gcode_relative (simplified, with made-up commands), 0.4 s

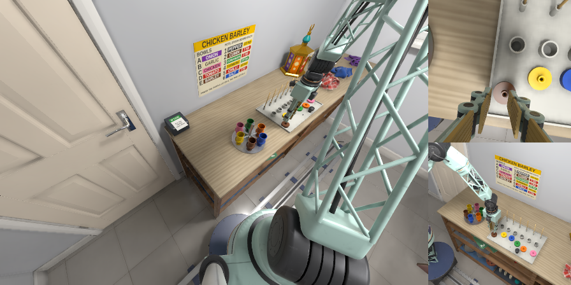R 681 -315 87, -1 2 -100, 58 -81 -2, 32. Base. Camera 52 205 736, 58 -4 -81, -7 -100 0

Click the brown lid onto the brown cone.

G91 G1 X3.2 Y-7.3 Z-8.2 A-0.1 B0.1 C-0.9 S31.8
